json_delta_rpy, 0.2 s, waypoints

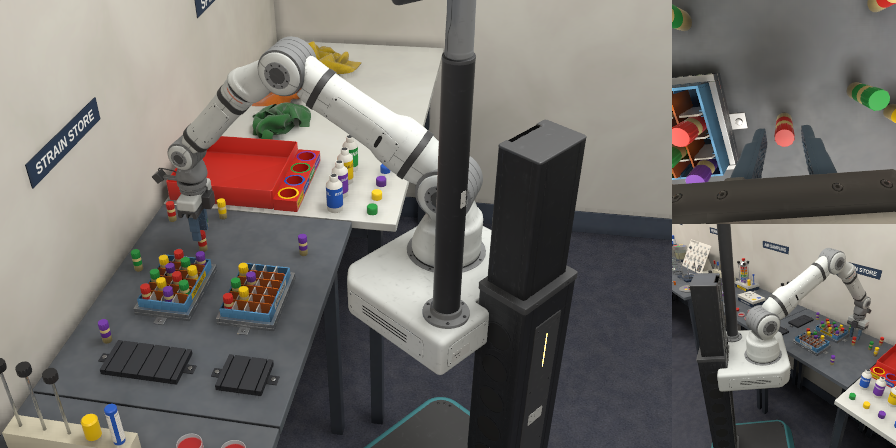R 622 267 60, 1 0 -100, 59 -81 1, 37. Base. Camera -846 1051 1190, 63 -52 -57, -66 -75 -4

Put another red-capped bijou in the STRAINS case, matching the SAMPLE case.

{"arm": {"position": {"x": 0.2, "y": 0.0, "z": -9.3}, "rotation": {"roll": 0.0, "pitch": -0.1, "yaw": 0.0}}}
